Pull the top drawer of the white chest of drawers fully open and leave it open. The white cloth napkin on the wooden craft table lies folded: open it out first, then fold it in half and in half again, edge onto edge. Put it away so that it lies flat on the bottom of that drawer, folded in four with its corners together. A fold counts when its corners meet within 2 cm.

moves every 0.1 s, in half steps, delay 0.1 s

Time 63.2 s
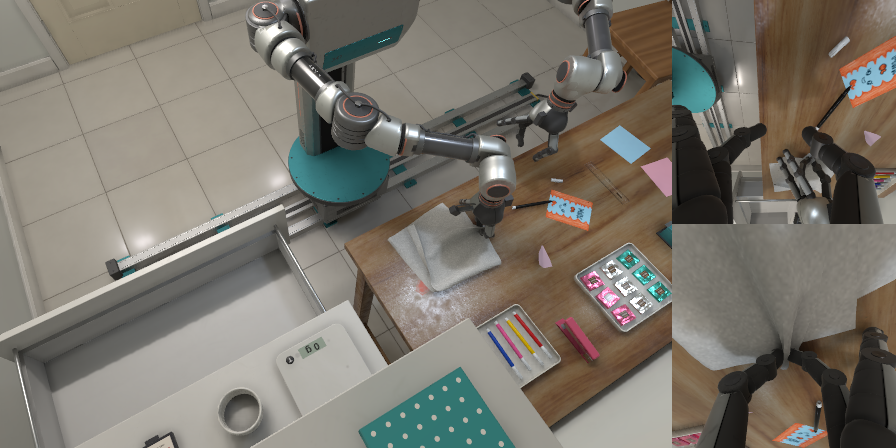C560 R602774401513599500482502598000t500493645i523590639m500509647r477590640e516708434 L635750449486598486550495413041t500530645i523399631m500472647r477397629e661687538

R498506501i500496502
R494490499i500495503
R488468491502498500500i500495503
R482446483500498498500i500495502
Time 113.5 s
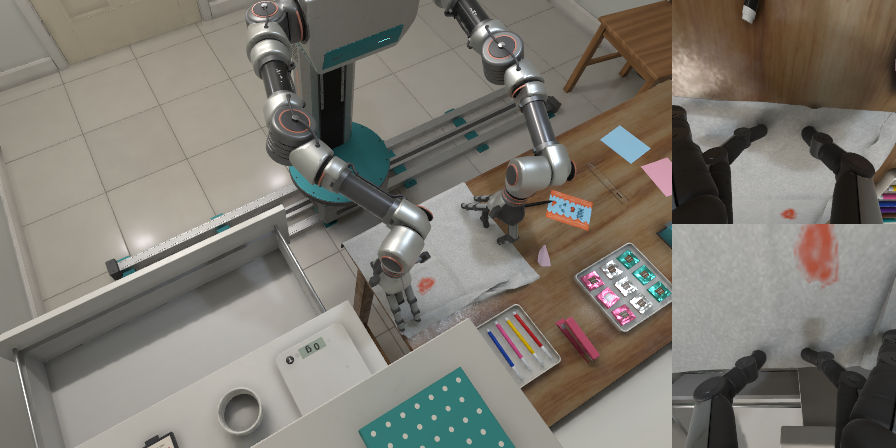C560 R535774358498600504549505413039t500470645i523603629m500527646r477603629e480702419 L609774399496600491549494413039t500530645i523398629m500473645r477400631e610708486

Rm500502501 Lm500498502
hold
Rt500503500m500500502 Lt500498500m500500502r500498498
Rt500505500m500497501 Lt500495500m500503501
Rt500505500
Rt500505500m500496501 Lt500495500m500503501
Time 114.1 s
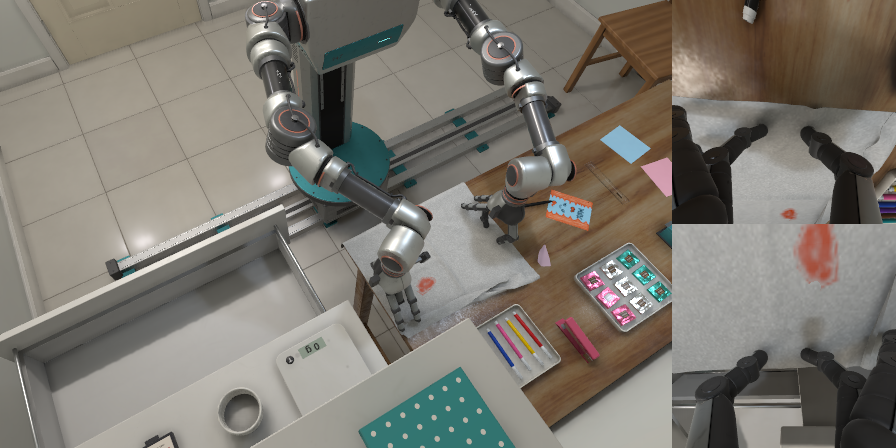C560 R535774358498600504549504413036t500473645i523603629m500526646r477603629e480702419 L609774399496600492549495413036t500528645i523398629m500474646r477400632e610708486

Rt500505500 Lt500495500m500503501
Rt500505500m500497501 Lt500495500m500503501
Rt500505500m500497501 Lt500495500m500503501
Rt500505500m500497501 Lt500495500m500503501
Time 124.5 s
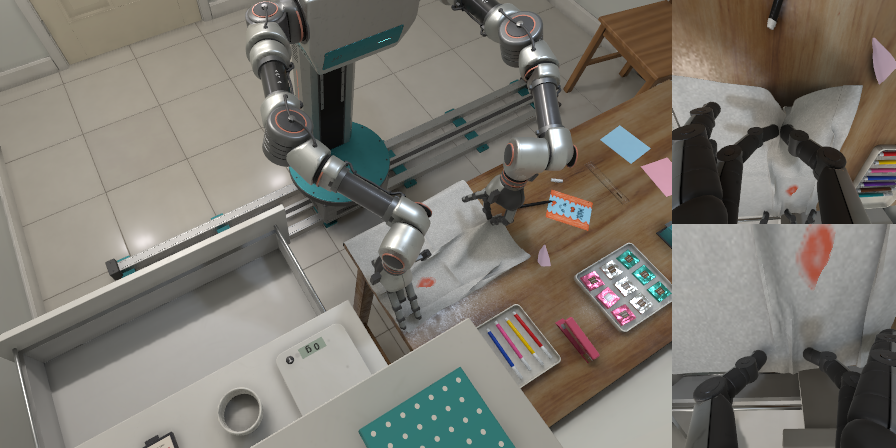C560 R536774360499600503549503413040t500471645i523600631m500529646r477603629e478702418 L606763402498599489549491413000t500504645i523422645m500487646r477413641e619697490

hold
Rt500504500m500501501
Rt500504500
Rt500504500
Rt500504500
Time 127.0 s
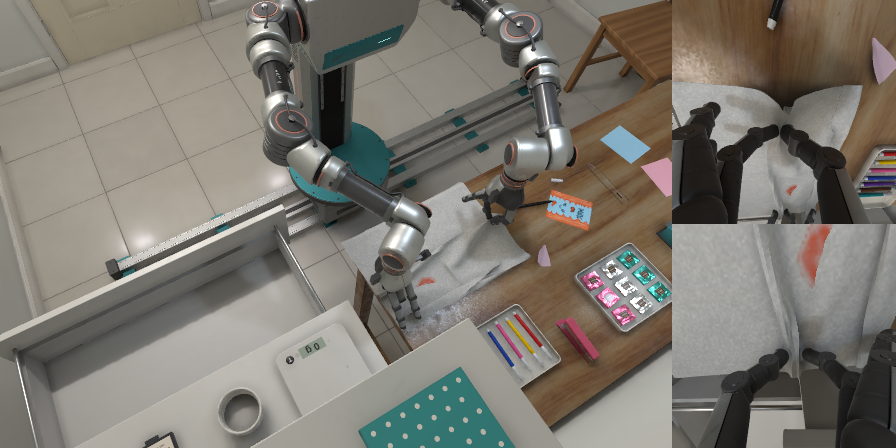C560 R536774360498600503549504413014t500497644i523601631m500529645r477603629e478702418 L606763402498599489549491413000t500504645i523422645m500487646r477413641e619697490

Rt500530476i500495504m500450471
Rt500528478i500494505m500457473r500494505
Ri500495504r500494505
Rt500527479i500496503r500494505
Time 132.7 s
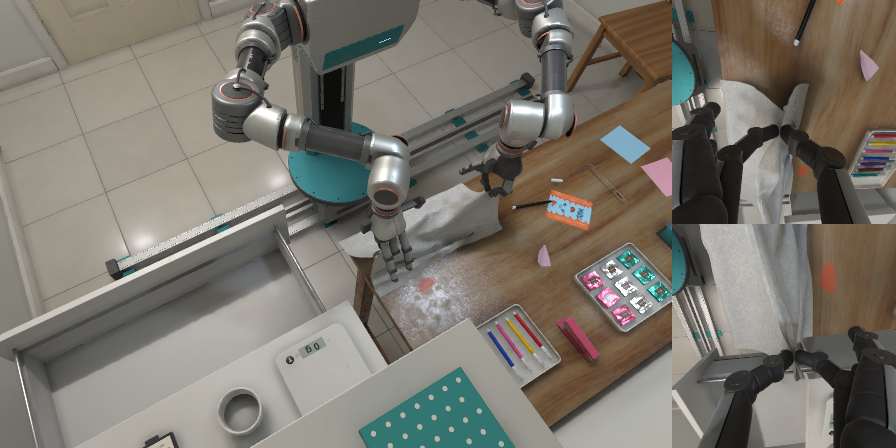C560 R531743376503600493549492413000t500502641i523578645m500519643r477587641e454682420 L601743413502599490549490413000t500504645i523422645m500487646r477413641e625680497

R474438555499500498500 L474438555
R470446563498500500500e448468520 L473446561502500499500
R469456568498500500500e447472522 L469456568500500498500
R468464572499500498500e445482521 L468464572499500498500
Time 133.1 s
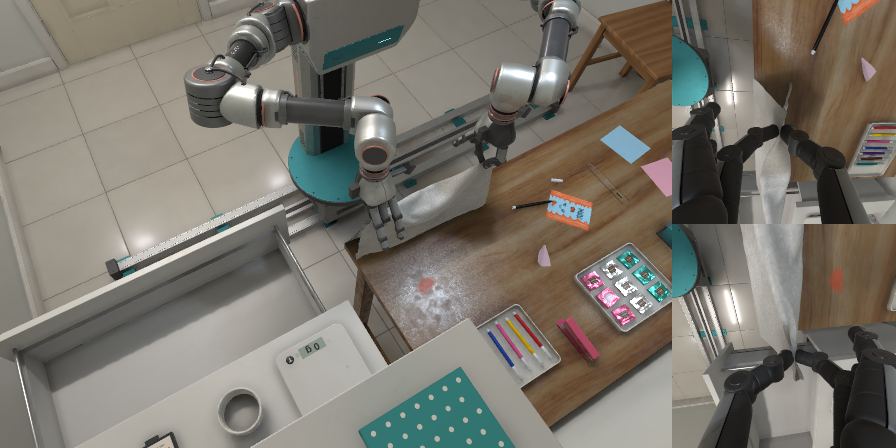C560 R524730389505599491549489414000t500502641i523578645m500519643r477587641e442676423 L595730426505599491548490413000t500504645i523422645m500487646r477413641e629668505

R466472570499500498500e448490520 L468472570499500498500
R469478567e454490520 L468478564
R473484557500500500500 L472484557500500500500
R478486548 L478486548498500500500
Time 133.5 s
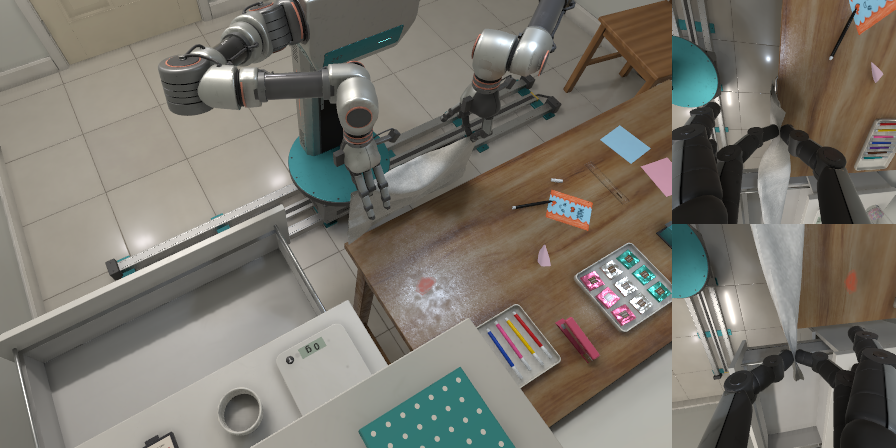C560 R517724404507599489549487414000t500502641i523578645m500519643r477587641e431673428 L588724441507599489548487413000t500504645i523422645m500487646r477413641e633660513

R482488539500502500500 L482488539
R486490530 L486492530
R494496517500500500500 L492496515
hold
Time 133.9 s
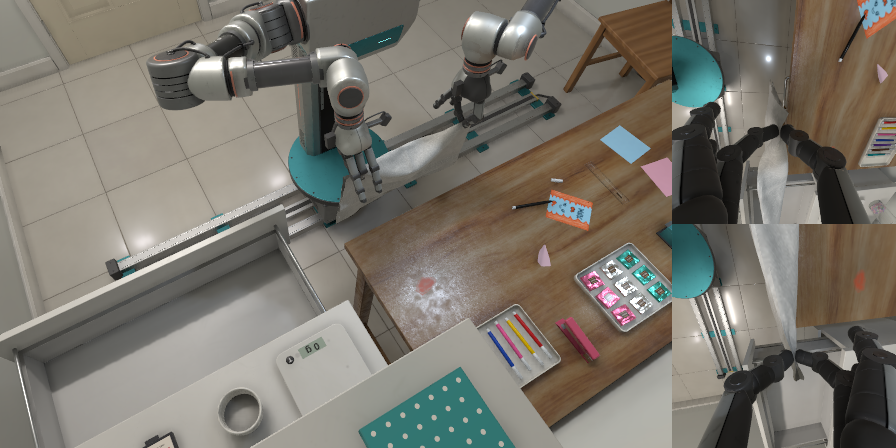C560 R513721412507599488548486414000t500502641i523578645m500519643r477587641e425672430 L584722448507599488548486414000t500504645i523422645m500487646r477413641e634656518

R500500498
L500500500
hold
hold
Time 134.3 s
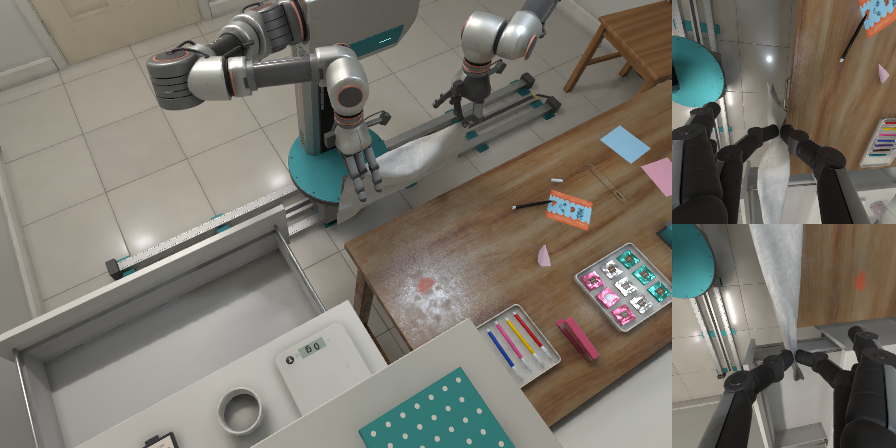C560 R513721412507599488548486414000t500502641i523578645m500519643r477587641e425672431 L584722448507599488548486413000t500504645i523422645m500487646r477413641e634656518

hold
L500498500
L500498500
hold
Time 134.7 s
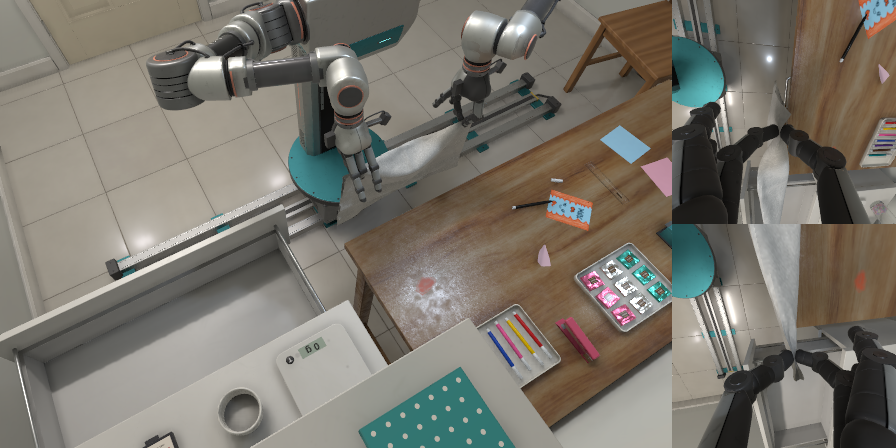C560 R513721411507599488548486414000t500502641i523578645m500519643r477587641e425672431 L584721449507599488548486413000t500504645i523422645m500487646r477413641e634656518

hold
hold
hold
hold
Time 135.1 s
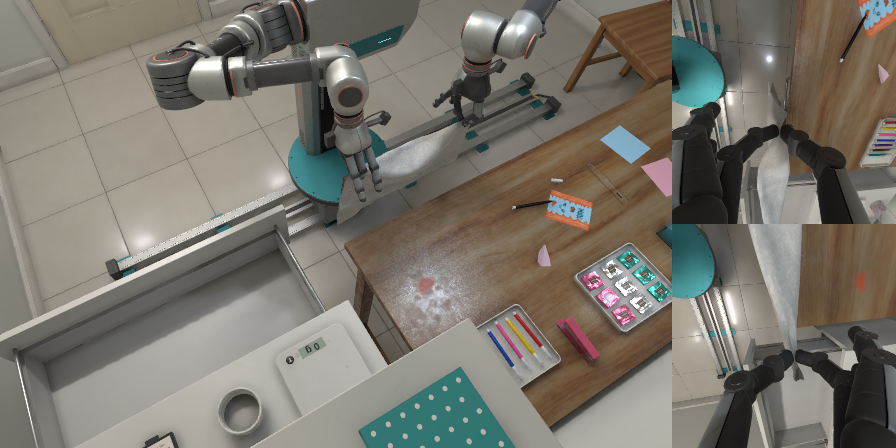C560 R513721412507599488548486414000t500502641i523578645m500519643r477587641e425672431 L584721448507599488548486414000t500504645i523422645m500487646r477413641e634656518

hold
hold
hold
hold
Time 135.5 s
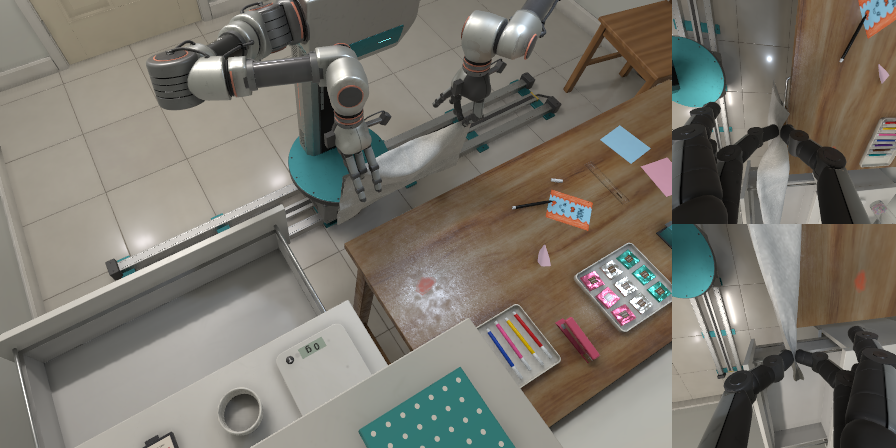C560 R513721412507599488548486414000t500502641i523578645m500519643r477587641e425672431 L584721449507599488548486413000t500504645i523422645m500487646r477413641e634656518

hold
hold
hold
hold
hold
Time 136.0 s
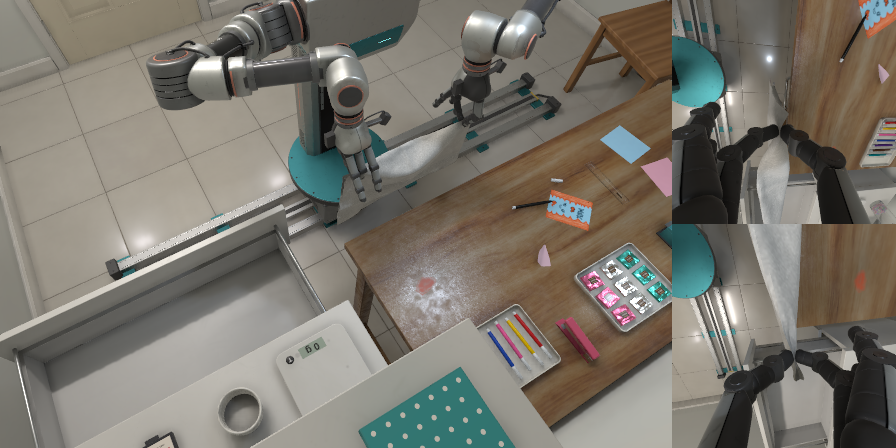C560 R513721412507599488548486414000t500502641i523578645m500519643r477587641e425672431 L584721449507599488548486413000t500504645i523422645m500487646r477413641e634656518

hold
hold
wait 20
R504518493 L504518491
R508536483 L511536480
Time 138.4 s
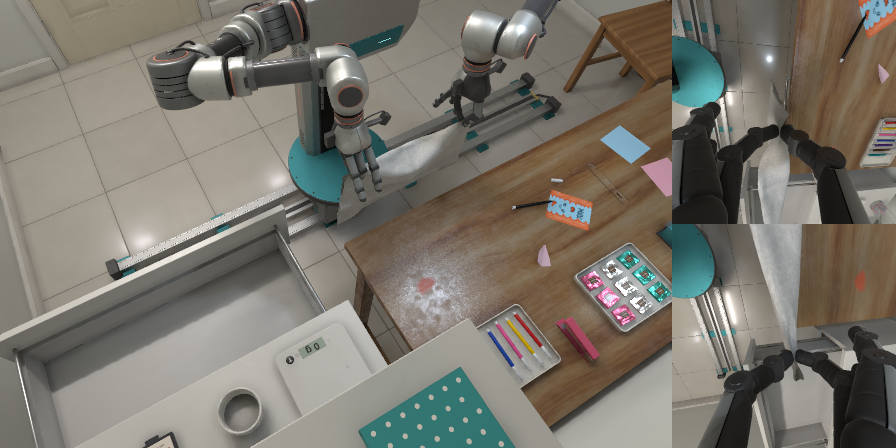C560 R513721412507599488548486414000t500502641i523578645m500519643r477587641e425672431 L584721449507599488548486413000t500504645i523422645m500487646r477413641e634656518

R515554473 L515554471
R518564467e516520485 L519564466
R519570466 L521568464
R519568466 L522568462498500500500e498534475
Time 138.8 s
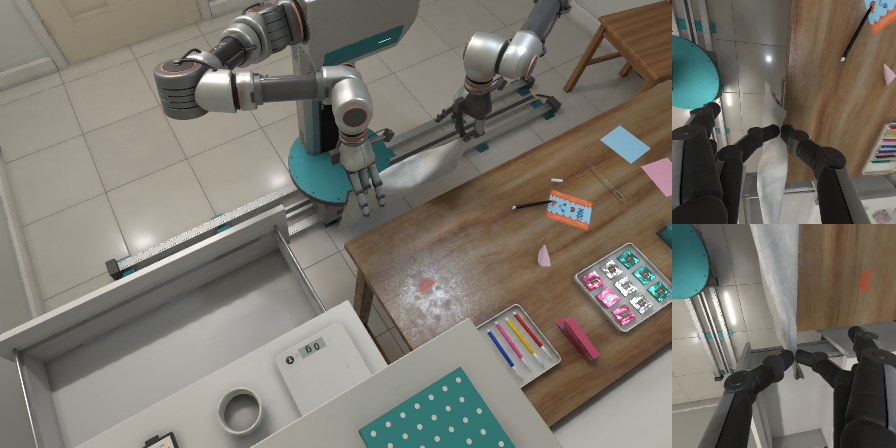C560 R516732406506599488548487414000t500502641i523578645m500519643r477587641e428676428 L587732443507599488548487413000t500504645i523422645m500487646r477413641e635662514

R522568462499500498500 L523568458e498536477
R523566458 L524566454496500501500e499542477
R524562454497500497500 L528564451493500502500e503544480
R527560451495500497500 L531558450493500504500
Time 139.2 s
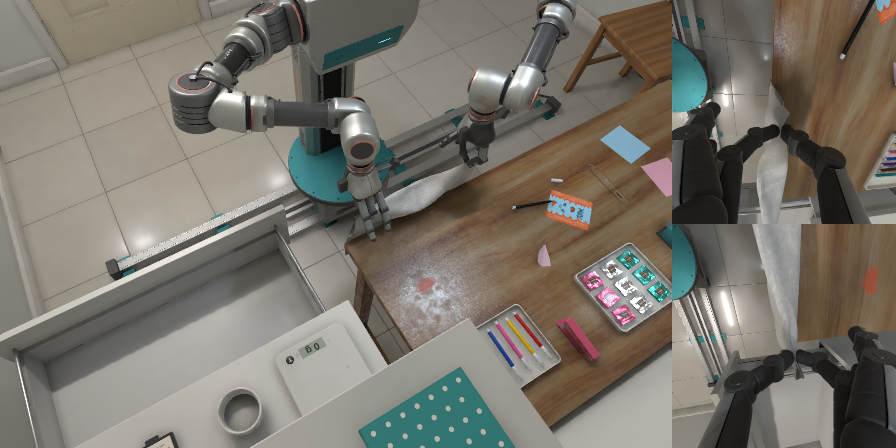C560 R521747398507599488548486414000t500502641i523578645m500519643r477587641e434682424 L592747434506599487548486414000t500504645i523422645m500487646r477413641e634671508

R529554448495500497500 L531552448491500504500
R530550444495500497500 L533550442491498504500
R531546442493500496500 L534546438491498504500
R534542438e544520488 L536540437489500503500
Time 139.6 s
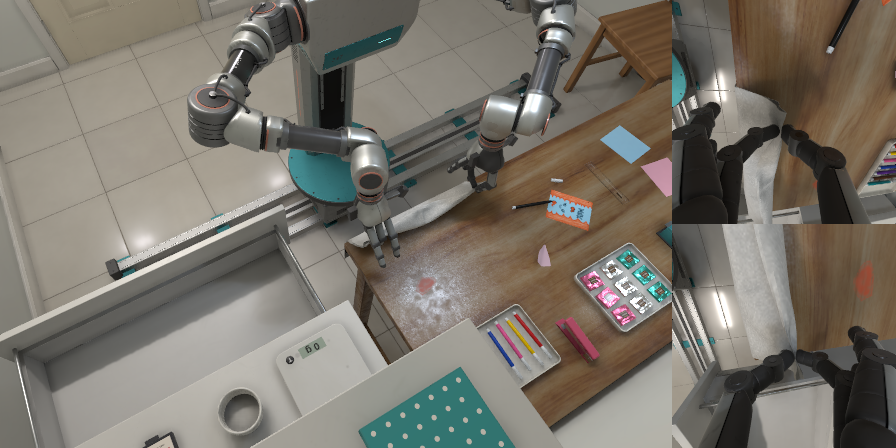C560 R527759387509599485548483414000t500503641i523578645m500519643r477587641e441689420 L599759422504598482549483415000t500504645i523422645m500487646r477413641e635681504

R535536434495500497500e552516488 L539532435489500503500
R535530434495500497500 L539524433489500503500
R535522434494500499500 L537518433489500503500
R532518438494500499500 L537512435489498501500
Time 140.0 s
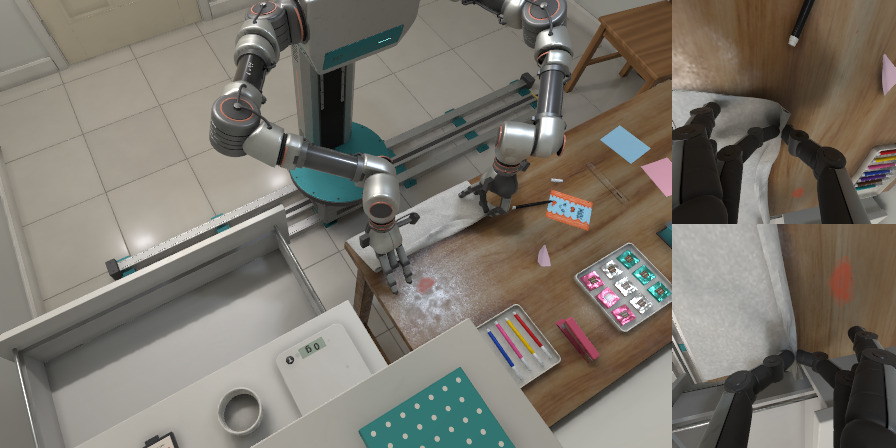C560 R535768373510598482548479415000t500503641i523578645m500519643r477587641e452693418 L608767408501597476550479416000t500504645i523422645m500487646r477413641e632692499

R530514446 L533508442491498502500
R526510453497500497500 L527504451491500502500
R522508462 L522504460494500501500
R516506469 L518506469494500501500
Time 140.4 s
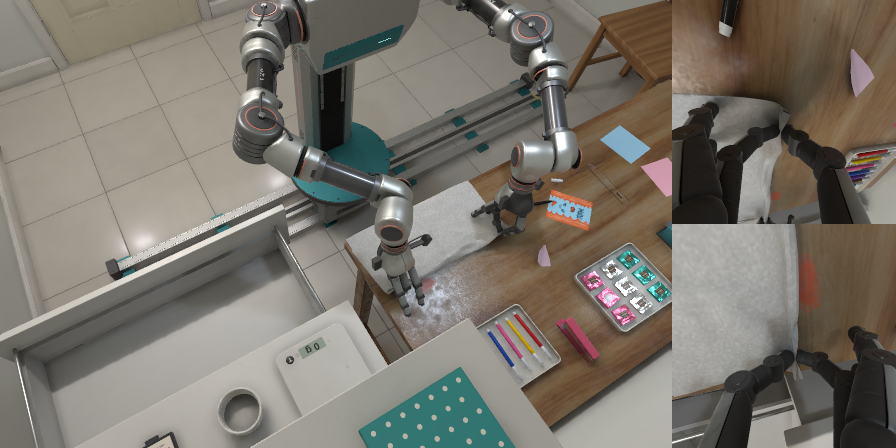C560 R541771361511597480548477415000t500503641i523578645m500519643r477587641e464698417 L615769396499596471551475418000t500504645i523420644m500487646r477413641e626700494

R509504482498500500500 L511506482
hold
hold
hold
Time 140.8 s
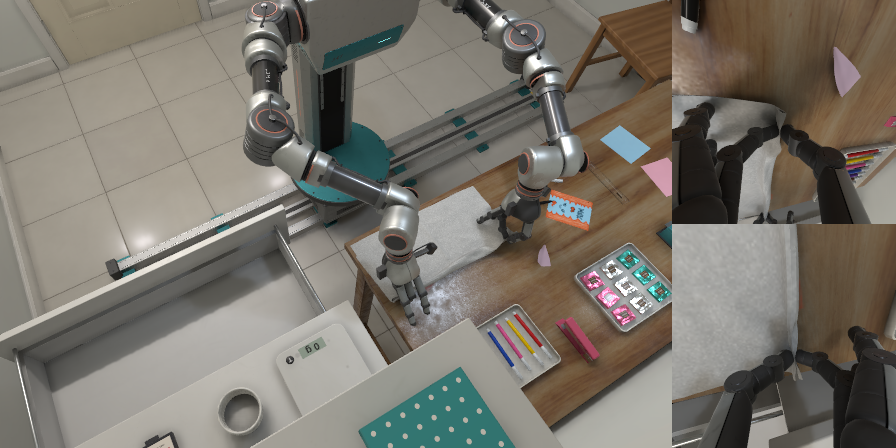C560 R544772356512597479547476415000t500503641i523578645m500519643r477587641e468700417 L617769392498595470551475418000t500504645i523418643m500487646r477413641e623703492

Rt500526480m500457474r500502499 L501506496t500466474m500548462
Rt500514489i500506497m500467484r500504497 Lt500478484i500498499m500537476r500496497
Rt500488501i500516491m500490498r500511492 Lt500505496i500490494m500509494r500492495
Rt500469503i500518489m500509503r500509493 Lt500525500i500482488m500485500r500486489
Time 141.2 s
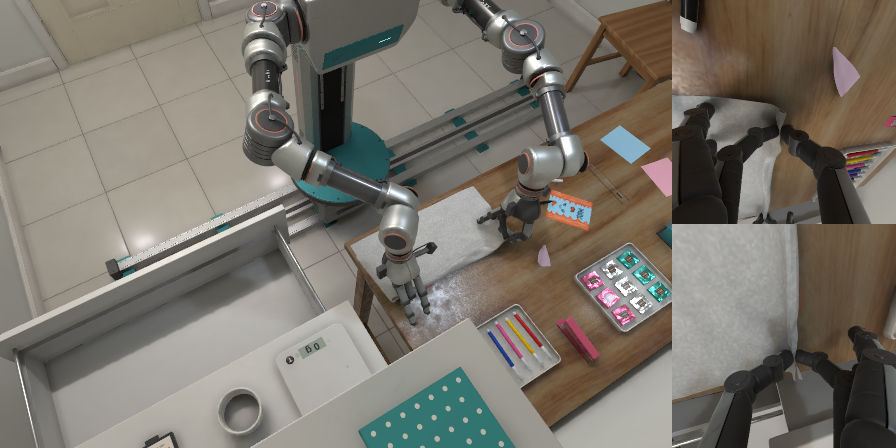C560 R544772357512597479547476415000t500502641i523579645m500518643r477588640e468700417 L618769392498595469551475418000t500504645i523417642m500488646r477413641e622703492

Rt500466503m500514504r500508494 Lt500528500i500481487m500480501r500487490
Rt500470502i500511491m500518504r500506494 Lt500527501i500482487m500476503
Rt500485501i500508494m500509502r500506495 Lt500514500i500489490m500488501
Rm500503500 Lt500505500i500497497m500497500
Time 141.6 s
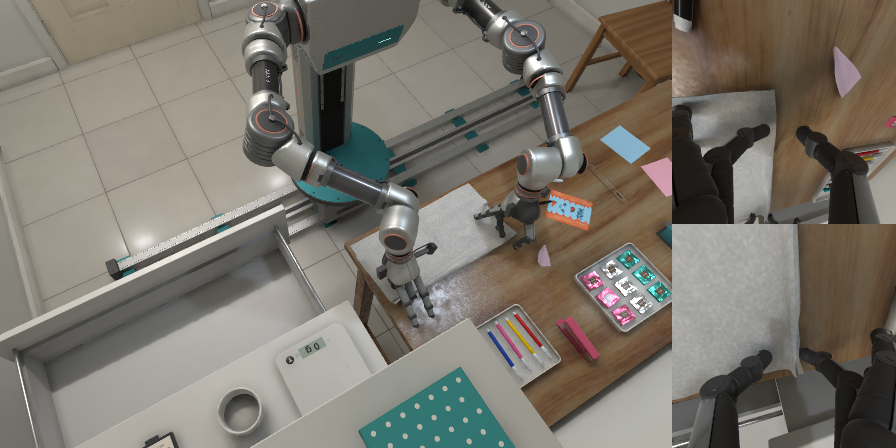C560 R544772356512597479547476415036t500474645i523596634m500527647r477599632e468700417 L618770391499595469551474418037t500527645i523399630m500473646r477399630e623704492

Ri500503498 Li500501501
Lt500499500
Li500502502
hold
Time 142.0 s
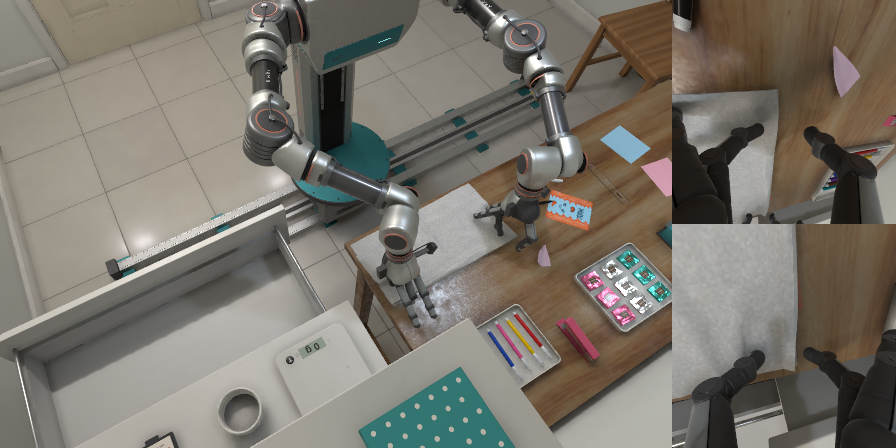C560 R544772356512597479547476415044t500469645i523603629m500530647r477602630e468700417 L618770391499595468551473418045t500532645i523396628m500469646r477397629e623703492

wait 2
R500498500t500498501 L500496500
R500478500e495482503 L500474502500498500500
R500454502500496500500e493472502 L501454506502496500500
R493448511500484502500t500501500e487468501 L496448516502486500500
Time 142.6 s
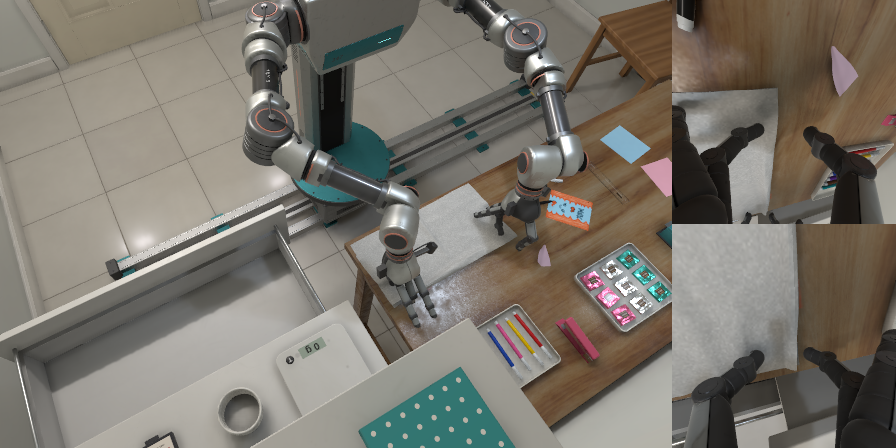C560 R544770356512597479547476415045t500467645i523602629m500530647r477602629e468698417 L618768391499595468551473419045t500532645i523397629m500469646r477397629e624702492

R489454518501474504500e481474502 L487458526503476503500
R486470521502468507500 L483472529505468503500
R486482523502466509500 L483484529507466506500
R486486523502464509500 L482490531507464506500
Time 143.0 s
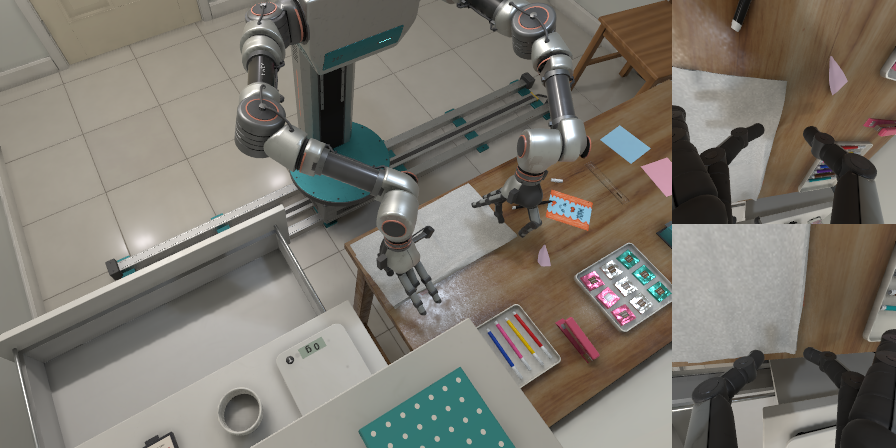C560 R542761360512598482562478425045t500468645i523602629m500530647r477603629e464693418 L615759396503595470565476428045t500532645i523397629m500469646r477397629e627693495

R488486524504464507500 L482490533507464504500
R486488525504464507500 L482490531507466504500
R486488525502466507500 L482492531507466504500
R486488523502466509500e484484504 L480490530507464504500
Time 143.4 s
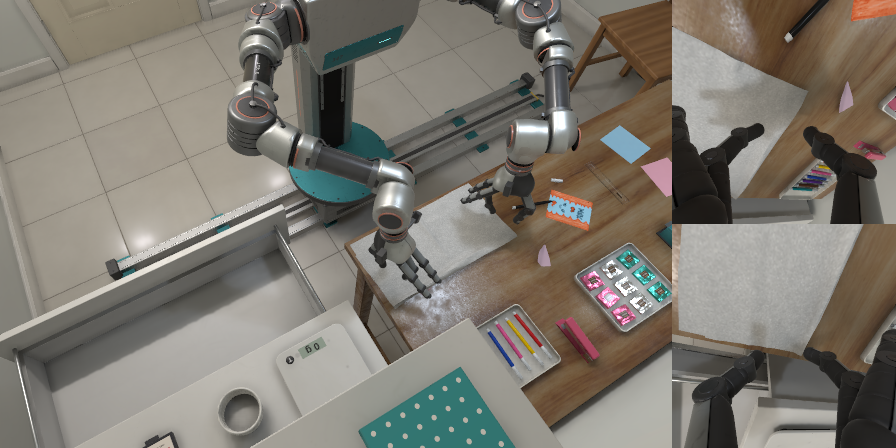C560 R539758365511598487581483444045t500468645i523602629m500530647r477603629e459691418 L612756403506597476582481446045t500532645i523397629m500469646r477397629e628688497

R488488524502464509500 L480490530507464506500
R486488525504464507500 L482490531507464506500e497474505
R486490525504464507500 L485492529507466504500
R486492525502464507500 L481494528505466503500
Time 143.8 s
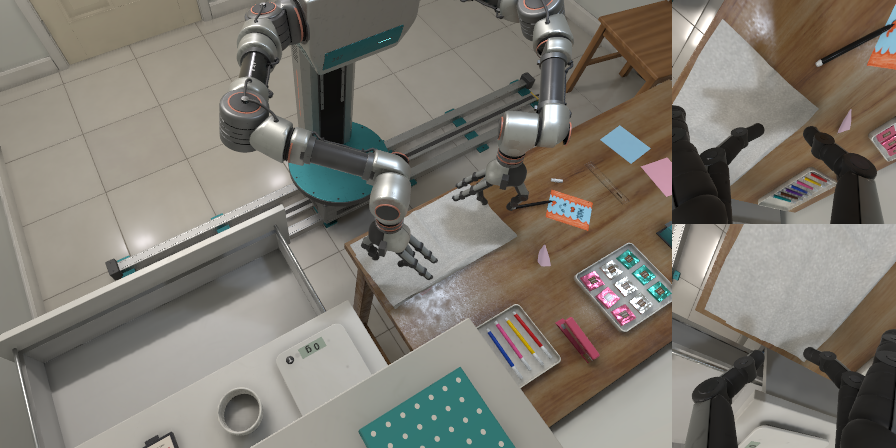C560 R535755371508599491594489468045t500468645i523602629m500530647r477603629e456689418 L607754410509598482595486470045t500532645i523397629m500469646r477397629e627682498

R487494526502466507500 L480498530507464504500
R487498528502466509500 L483500529507464506500
R487502528502464509500 L483504529507466506500
R488506530502464507500 L483508529507466504500
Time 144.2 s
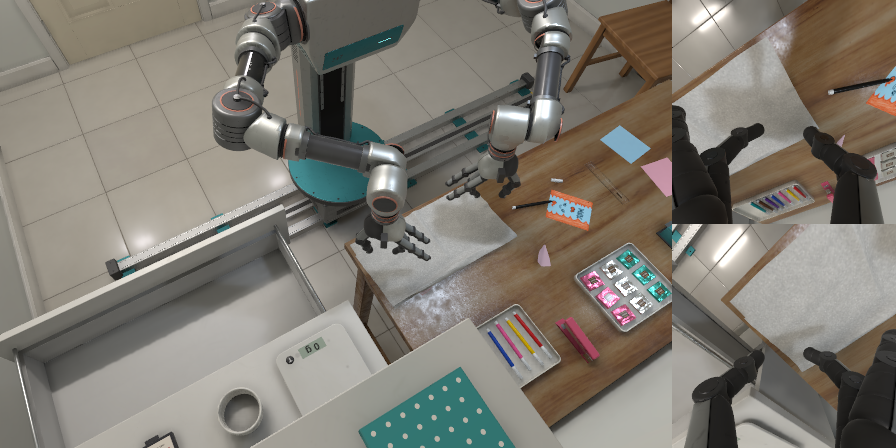C560 R532754377505600494600495495045t500468645i523602629m500530647r477603629e453688419 L603754416509599489599490496045t500532645i523397629m500469646r477397629e627679499

R486508530504466507500 L481508526505464503500
R486510530504466507500e491496502 L481508526505466503500
R489510528502468507500e493492502 L484510525507468504500
R489508526501470506500 L486510523505470505500
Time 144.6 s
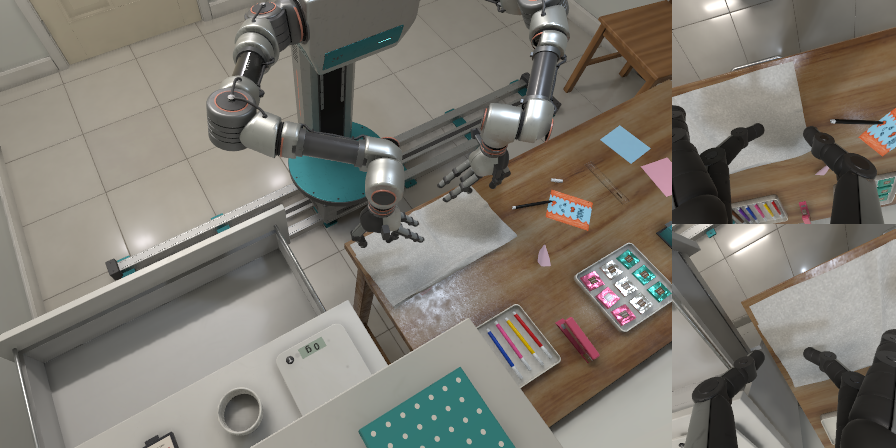C560 R529755383501600496598500521045t500468645i523602629m500530647r477603629e450688419 L599755423509600496597492522045t500532645i523397629m500469646r477397629e627677499

R490508522502474507500 L486508521505474505500
R491508518502478507500 L489506518503478503500
R492506517501480504500 L490506514504482501500
R493506513501484502500 L493504511504486501500
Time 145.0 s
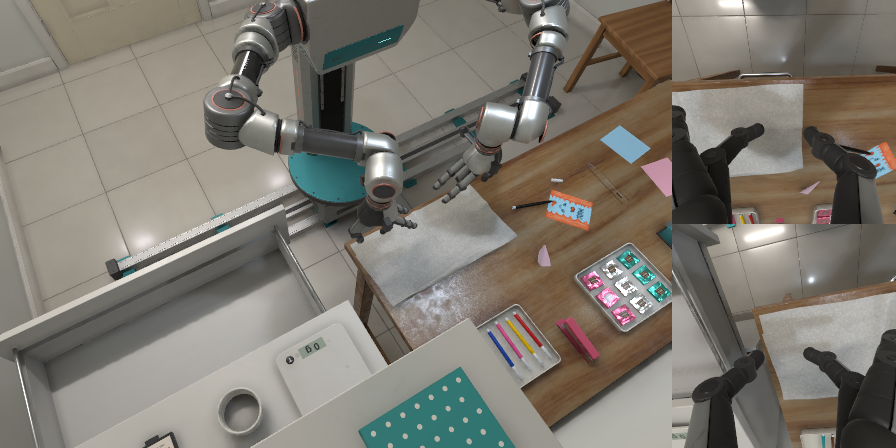C560 R527757388497600497591504541045t500468645i523602629m500530647r477603629e449688419 L596757427506600500591494541045t500532645i523397629m500469646r477397629e627677499

R495504511501490502500 L494502509501488502500
R499502506501494502500 L497502505
hold
hold
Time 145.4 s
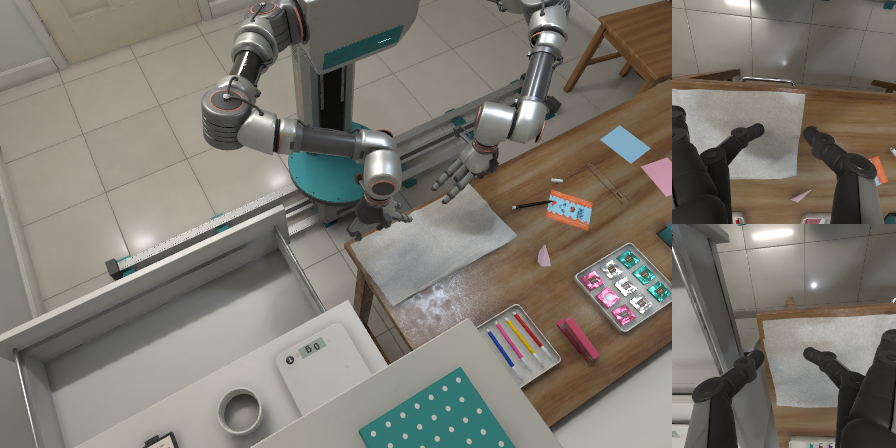C560 R526758391495600497587506549045t500468645i523602629m500530647r477603629e448688419 L595758429505600502587495549045t500532645i523397629m500469646r477397629e627677500

hold
R497522505500500498500 L491522504
R495546513 L481546510500500502500
R495554513500500498500 L479554509
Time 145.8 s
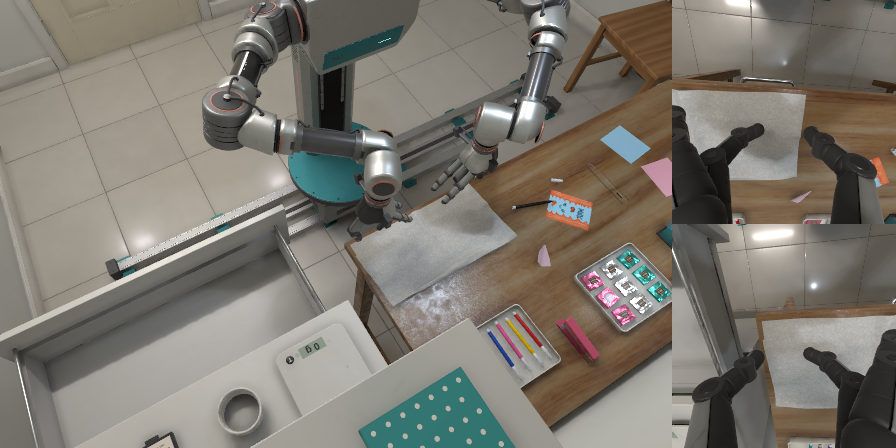C560 R526760391495600498587505549045t500468645i523603629m500530647r477603629e447689419 L594760430505600502587495549045t500532645i523397629m500469646r477397629e627678499

R497550512501500496500 L481550510500500502500
R497540512 L484542508
R496532509e496512499 L488532507500500502500
R497522505e498506500 L493522504
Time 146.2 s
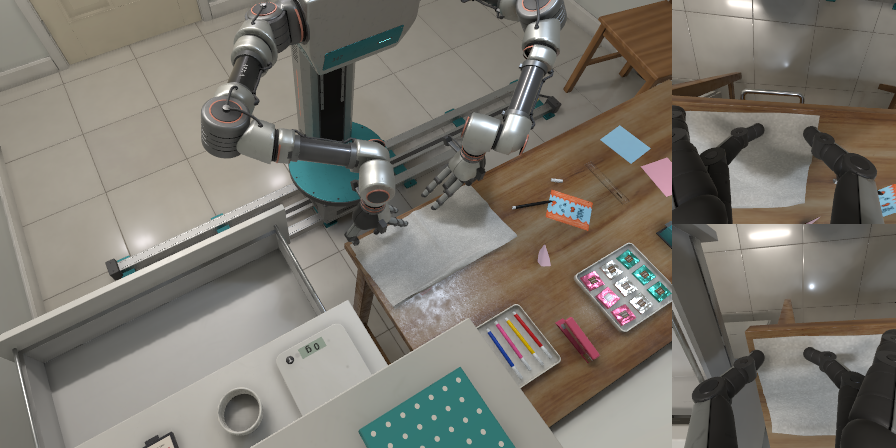C560 R525770394497600498587503549045t500468645i523603629m500530647r477603629e445695419 L590769431504600502587496549045t500532645i523397629m500469646r477397629e627683498

R500514502e500502500 L498514501
R500510500 L500510500
R500510500 L500508500
L502508500
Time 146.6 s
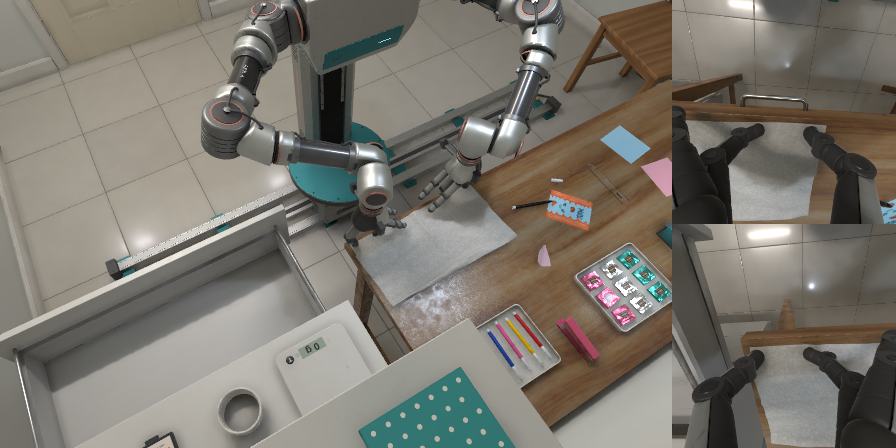C560 R524774395498600498587503549044t500468645i523602629m500530646r477603629e445695419 L589774432503600502587497549045t500532645i523397629m500470646r477397629e627685497

L502508500500500500500m500500501
R501508496 L502508499
R504508491 Lt500499500m500501501
R505508487 L503508497t500494499i500503503m500508499r500502501
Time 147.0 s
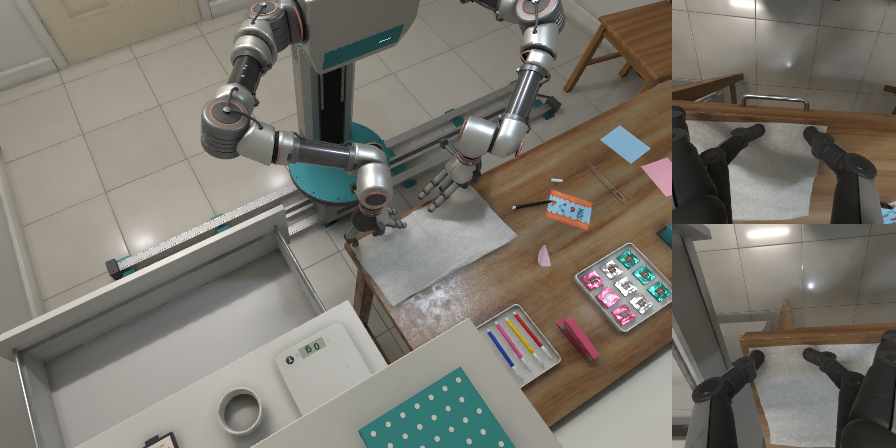C560 R525774394498600498587503549044t500468645i523602629m500529646r477603629e446696419 L589774432502600501587498549044t500532645i523397629m500470646r477397629e627685497

R505508487m500502502 L505508495t500489498i500506505m500515497r500505504
R505508487 Li500506505r500506505
R505508487 L503506497t500493499i500506505m500508499r500506505
R505508487m500503502 L503504495i500506505m500502501r500506505
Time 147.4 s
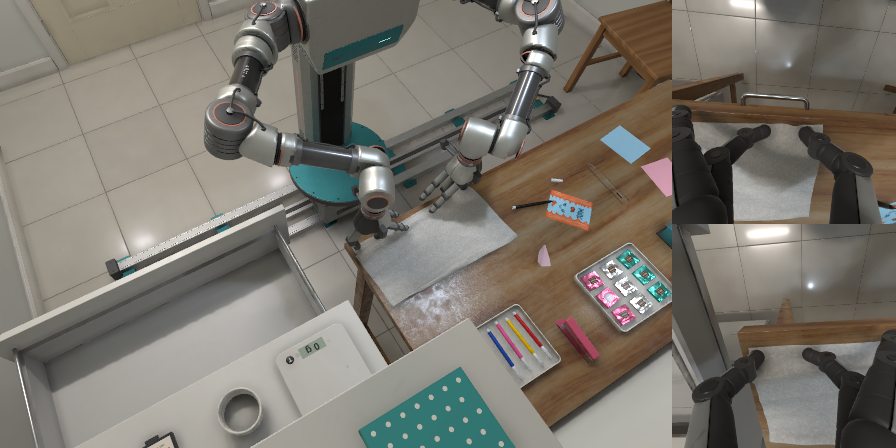C560 R526774392498600498587502550043t500468645i523602629m500529646r477603629e447696418 L589774432502600501587497549027t500525644i523402633m500480644r477401632e627685497

R505508489 Lt500498501i500507505r500506505
R505508487m500504502 L501504494i500506504m500498502r500505504
R505508487 L501504494i500502501r500501500
Rm500505502 Lr500496497
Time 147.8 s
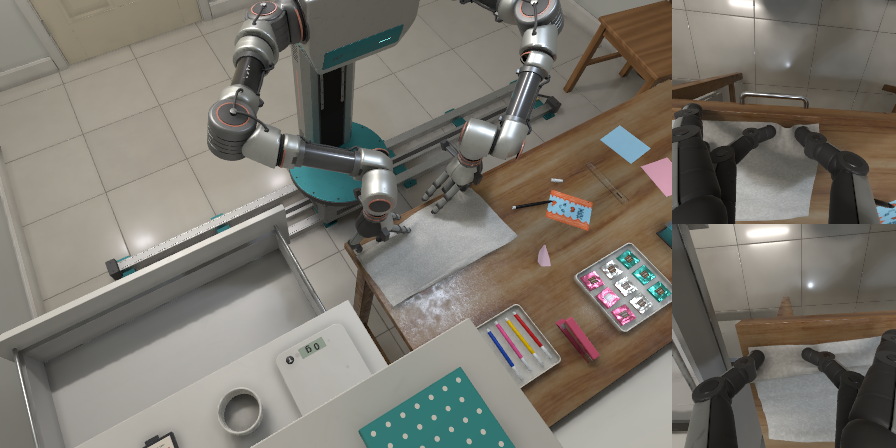C560 R527774390498600498587502550043t500468645i523602629m500528646r477603629e449696418 L589774431503600501587497549021t500521644i523409638m500483644r477407638e627686497

Li500497498r500494495
Li500496497m500497501r500493494
Rm500505502 Li500495497r500494495
Rt500504499m500500501 Lt500497500i500495497m500502500
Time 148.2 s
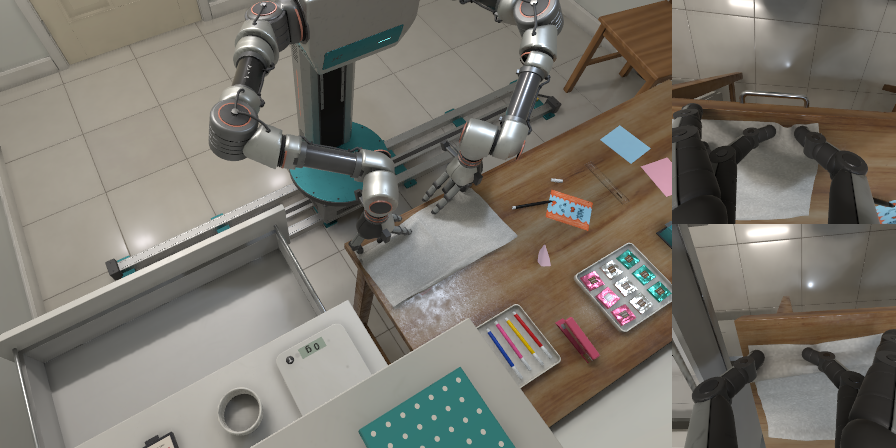C560 R527774390498600498587502550043t500468645i523602629m500529646r477603629e450696418 L590774431503600501587497549020t500521644i523408637m500483645r477406636e627686497

R500510502t500506500m500496501 L499506498t500486495i500499499m500518493r500496496
R500512510 L496508499t500474488m500535481r500499499
R499512514t500505500m500496500 L496508499t500467481i500503502m500543469r500502501
R496512516t500505500m500496501 L494504499t500472484i500502501m500535474r500503502
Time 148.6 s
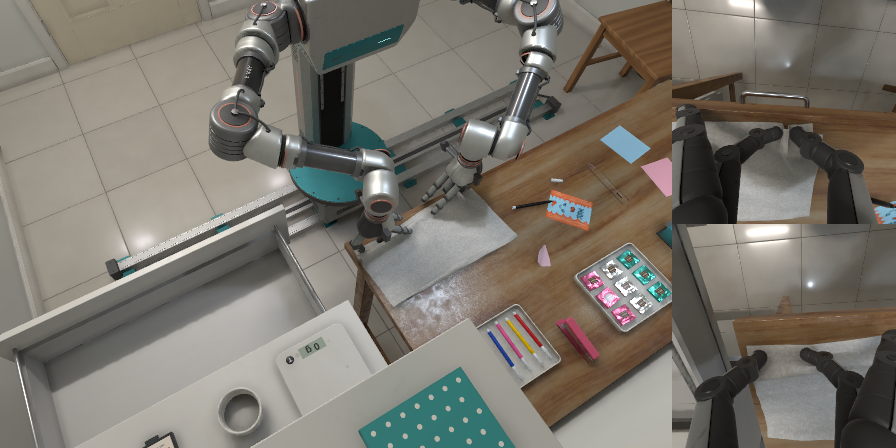C560 R528774390499600498587502549035t500472645i523602629m500525646r477603629e449696418 L589775431503600501587497549000t500512641i523406637m500495641r477406636e627686496

R496512516501500502500t500506500m500497501 L494504499i500501501r500502502
R499512514m500498501 L495504497r500501500
R501512511t500505500m500498501 Li500499499
R504512507t500505500m500498501 L497504495t500473484m500536473r500501500
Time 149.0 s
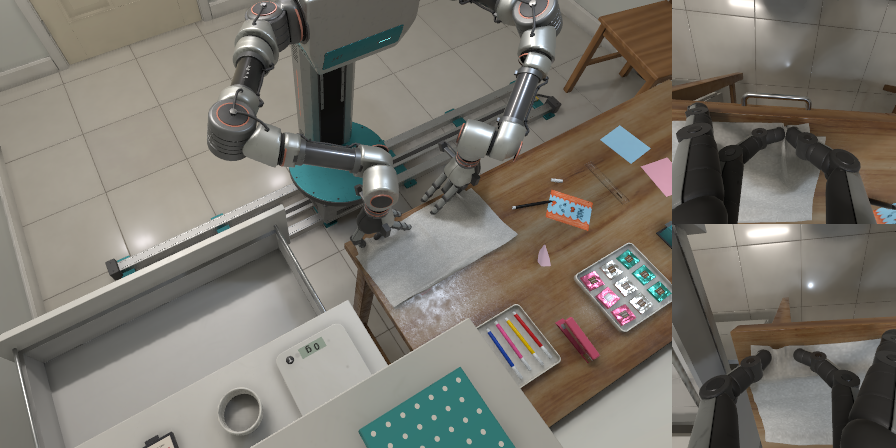C560 R528774393498600498587503549023t500477645i523602629m500518645r477603629e449696418 L588775431503600501587497549000t500510641i523411640m500494641r477411640e626686496

R505512505t500505500m500498501 L497504495i500501500r500505503
R507510504t500505500m500498501 L497504497i500503502r500507504
R507510504t500505500m500498501 L495504497i500505503m500537472r500507504
R507510504t500505500m500498501 Lt500473483i500505503
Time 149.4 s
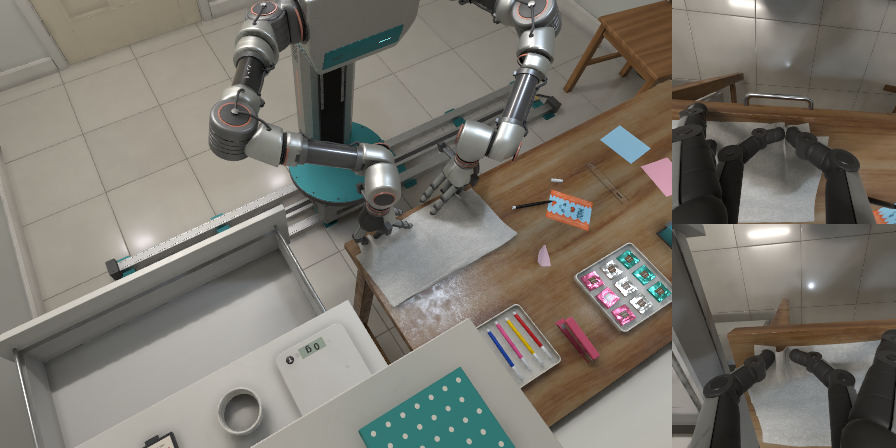C560 R529774395497600498587504549015t500481645i523602629m500513645r477603629e450696418 L587775430503600501587497549000t500510641i523412640m500494641r477414641e625686496

R507510504m500498501 L497506495i500503501
R507510504t500504500m500498501 L497506495i500502501r500504502
Rt500504500m500498501 Li500502501
Rt500504500m500498501 Li500504502
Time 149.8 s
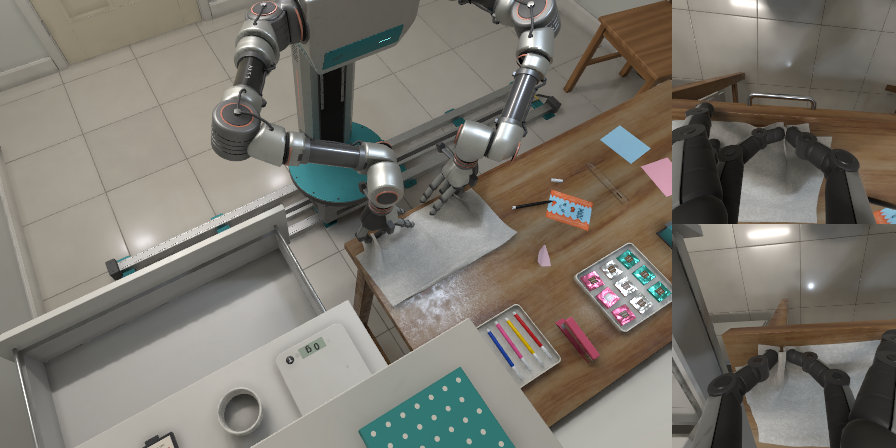C560 R530774395497600498587504549006t500485644i523602629m500509645r477603629e451696418 L586775430502600501587498549000t500510641i523417643m500494641r477417643e625686495

R502510500m500498501 Li500503501r500504502
Rt500504500m500497501
Rm500497501 Li500502501
Rt500499501m500497501 Li500502501
